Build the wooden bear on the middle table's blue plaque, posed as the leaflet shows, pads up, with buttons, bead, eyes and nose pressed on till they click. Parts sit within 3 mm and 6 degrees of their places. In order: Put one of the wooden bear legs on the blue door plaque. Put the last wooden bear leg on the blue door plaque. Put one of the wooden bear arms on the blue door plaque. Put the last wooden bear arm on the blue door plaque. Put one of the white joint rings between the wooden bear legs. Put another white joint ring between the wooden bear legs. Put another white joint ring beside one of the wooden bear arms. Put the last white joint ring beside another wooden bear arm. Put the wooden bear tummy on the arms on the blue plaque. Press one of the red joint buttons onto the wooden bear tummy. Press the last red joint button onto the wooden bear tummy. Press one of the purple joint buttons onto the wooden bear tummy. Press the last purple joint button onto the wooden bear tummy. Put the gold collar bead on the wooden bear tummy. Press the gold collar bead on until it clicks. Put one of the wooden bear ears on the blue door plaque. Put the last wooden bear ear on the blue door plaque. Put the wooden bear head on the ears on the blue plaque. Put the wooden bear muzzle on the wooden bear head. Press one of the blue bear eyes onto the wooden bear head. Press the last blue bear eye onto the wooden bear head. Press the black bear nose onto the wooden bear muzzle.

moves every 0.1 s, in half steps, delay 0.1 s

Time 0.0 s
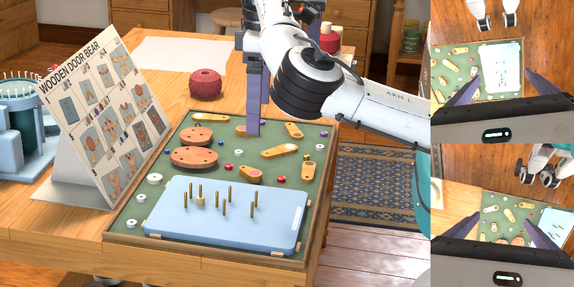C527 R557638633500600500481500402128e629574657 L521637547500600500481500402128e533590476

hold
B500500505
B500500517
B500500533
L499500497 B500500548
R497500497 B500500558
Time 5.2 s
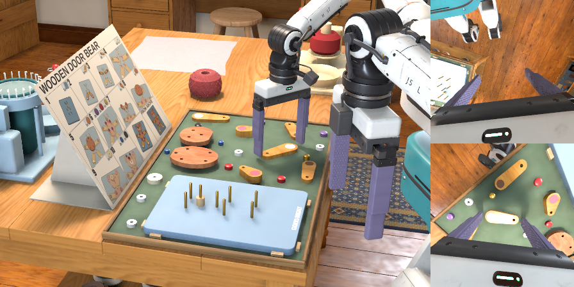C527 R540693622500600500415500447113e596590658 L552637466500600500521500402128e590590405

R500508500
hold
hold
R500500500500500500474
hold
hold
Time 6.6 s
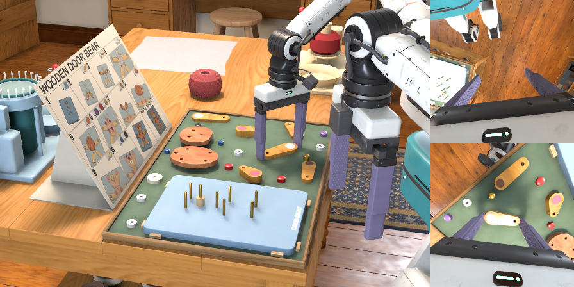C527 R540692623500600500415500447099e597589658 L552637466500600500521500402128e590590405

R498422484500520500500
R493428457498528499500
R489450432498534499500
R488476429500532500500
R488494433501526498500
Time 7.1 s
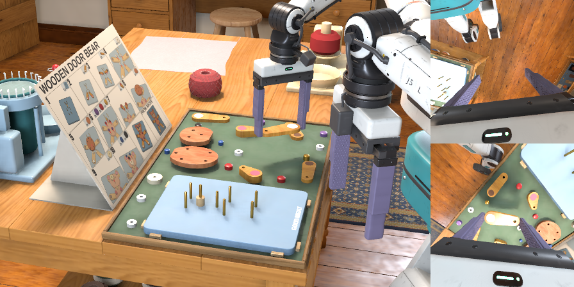C527 R539675612500600500405500468099e593592658 L552637466500600500521500402128e590590405

R491500443498526499500e444580508
R492500459497524501500e463486485
R493500462499518502500e468416468
R492500459500514500500e462420463
R491500461497514501500e467452470
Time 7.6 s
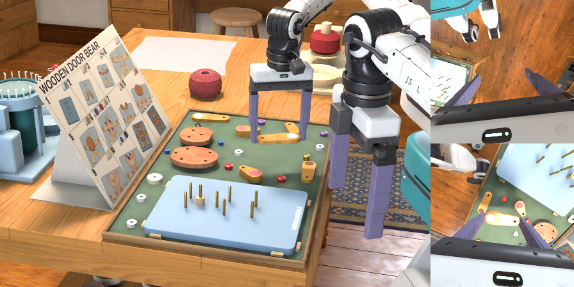C527 R537675600500600501401500488099e583592656 L552637466500600500521500402128e590591405

R491498456497520501500
R490498440497528501500
R487500426497534501500
R487500422497536501500
R487500422497536501500
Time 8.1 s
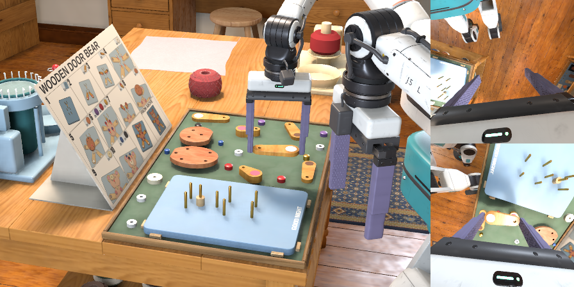C527 R534675585500600501401500511099e570576643 L552637466500600500521500402128e590590405

R485500421497536501500e445476431
R484498418497536501500e444500444
R487500417498536499500e442518450
R486500415498538499500e442526450
R484498409499538502500e444528444
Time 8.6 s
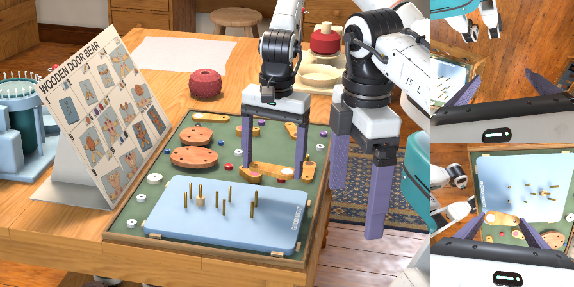C527 R531676560501600501412500548099e550573621 L552637466500600500521500402128e590591405

R485500412499534502500e451522438
R487506422497528501500e452542452
R489514442497522501500e454566475
R494524469497516501500e467562490
R497522488499508502500e483540499
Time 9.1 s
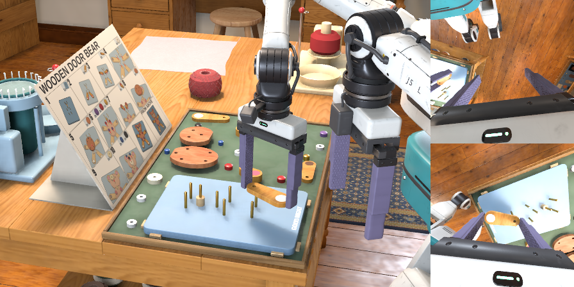C527 R527678540500600500429500570099e537586610 L552637466500600500521500402128e590591405

R499510497
R500502500500500500500 L500500500
R500500500
hold
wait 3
R498502499500502500500
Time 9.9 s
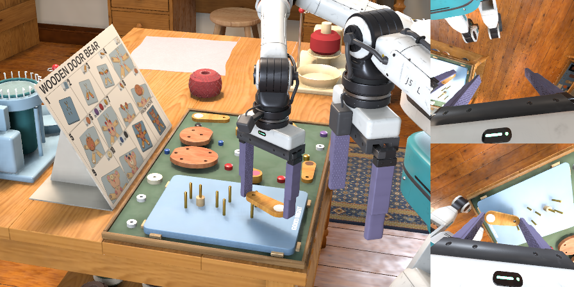C527 R527680539500600500430500571099e536588610 L552637466500600500521500402128e590591405

R496506500
R497508501
R498508499
R500508500
R499508502
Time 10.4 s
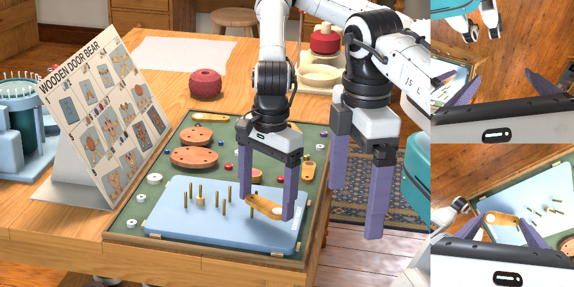C527 R527682539500600500431500572099e536589609 L552637466500600500521500402128e590591405

hold
hold
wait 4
R500502500
hold
hold
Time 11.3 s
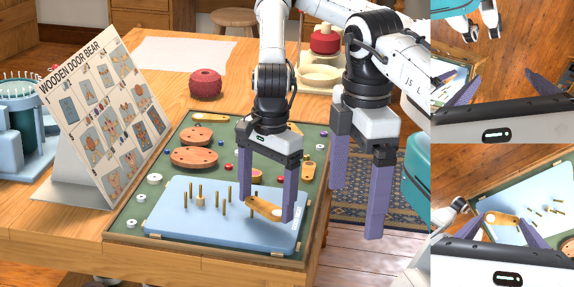C527 R526683539500600500431500572099e536589609 L552637466500600500521500402128e590591405

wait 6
R500504500 L500504500
R500516500e500520504 L500516500e503512499
R500530500e500536504 L500532500e503528499
R500536500e501538503 L500536500e500536500
R500530500e501530503 L500530500e500532500
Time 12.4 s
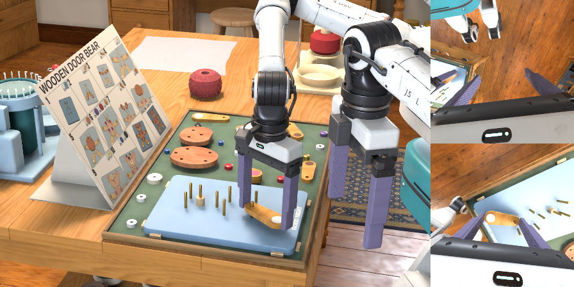C527 R526688539500600500431500572099e536596610 L552643466500600500521500402128e591596405

R500518500 L500516500
L500504500
hold
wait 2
R500502500500500500510
R500502500500500500507
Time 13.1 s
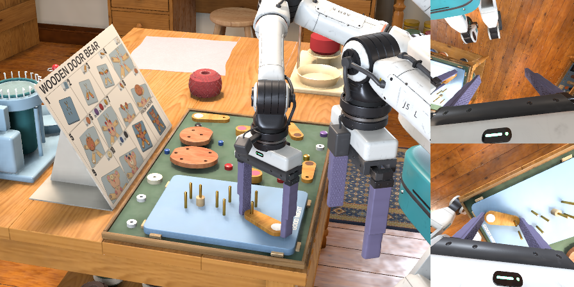C527 R526691539500600500431500572099e536598610 L552645466500600500521500402128e591598405

hold
hold
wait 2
R500496500
R500486500
R500472500
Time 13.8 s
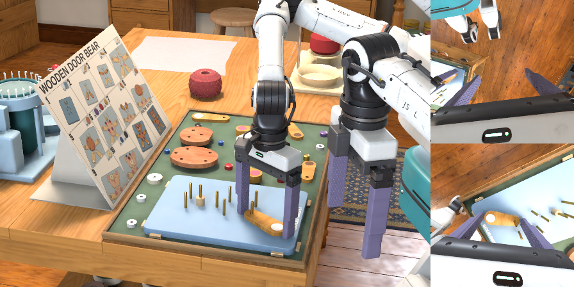C527 R526690539500600500431500572109e536597610 L552645466500600500521500402128e591598405

R500452500
R500434504500502500500e517476516
R498422514500506500500e522476525
R493424530500512500500
R489440554501514498500
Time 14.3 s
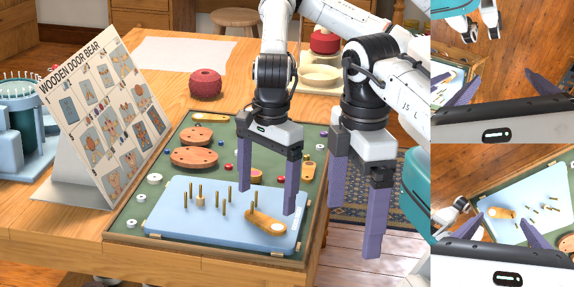C527 R526676541500600500432500574106e539592613 L552645466500600500521500402128e591598405

R485460572501514498460
R485478577500512500460e541494560
R487488567501508498460e537496550
R492492547503506499500
R494496528502504501460
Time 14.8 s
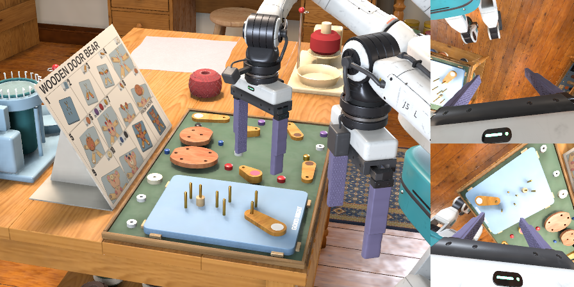C527 R523665560501600499442501581079e551589630 L552645466500600500521500402128e591598405

R497498512502502501474
R498500504
hold
hold
hold
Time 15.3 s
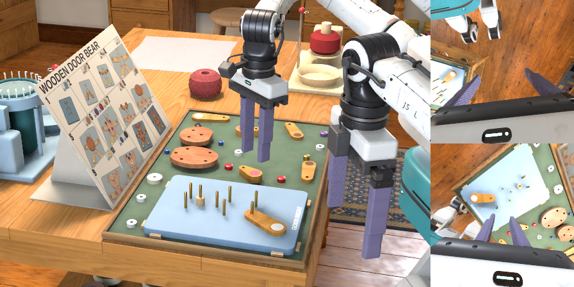C527 R522665562500600500443500582042e552589631 L552645466500600500521500402128e591598405

R499500502
R494498508
R486494516501504503500
R481490522502506505500
R478486530504508506500e516488509
R473482536504510506500e521484512
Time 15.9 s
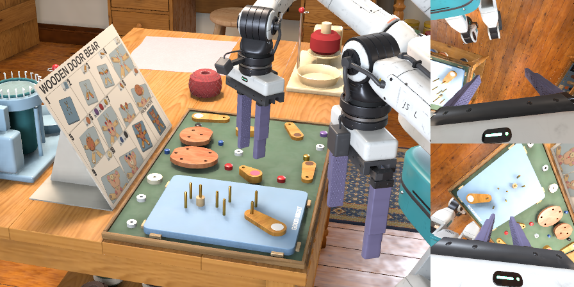C527 R519663566498600501445498584042e554589633 L552645466500600500521500402128e591598405

R470480543505510509500e524486515
R467478553505512509500e528488517
R466472561504516511500e531488518
R465470568506518511500e534488522
R466468575506518511500e535488520
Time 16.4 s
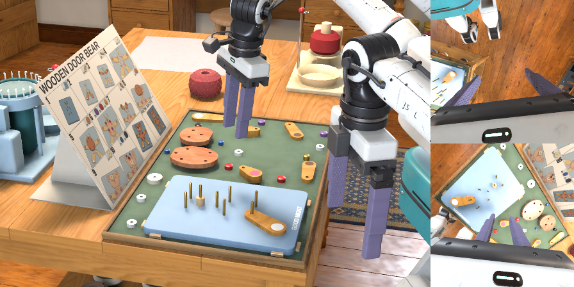C527 R511658578491599505455492589042e560586637 L552645466500600500521500402128e591598405

R469466583504518511500e539492524
R473464589504520511500e541494525
R477464595504522511500e542498523
R482466597503524508500e544502524
R489468602503524508500e545506527
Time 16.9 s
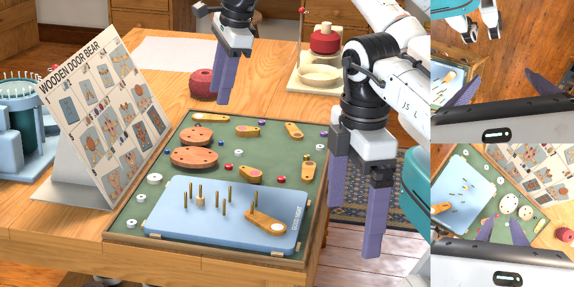C527 R503648602482598511474485595042e572585644 L552645466500600500521500402128e591598405

R494472605501524507500e547510528
R501478604499522506500e545514527
R507486602498522505500e543520526
R512492600498524505500e541524525
R518500596497522503500e536528523
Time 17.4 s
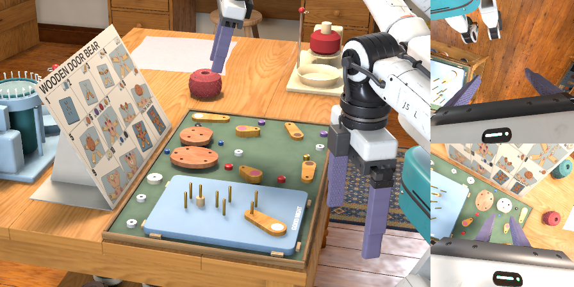C527 R502641633478597513499486599042e586591653 L552645466500600500521500402128e591598405

R521508590496520500500e532532521
R522516582494518499500e526538520
R522524573492516499500e520538518
R521530564491514496500e518538515
R519534555491512496500e509542513
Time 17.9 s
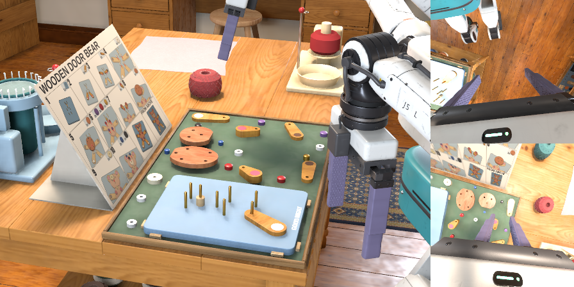C527 R508644654479597510515493599042e593599658 L552645466500600500521500402128e591598405

R517538545492510494500e504542511
R514542537492508494500e499540508
R509542528493504492500e493542506
R504540521494502493500e485540504
R501538513494502493500e486536502
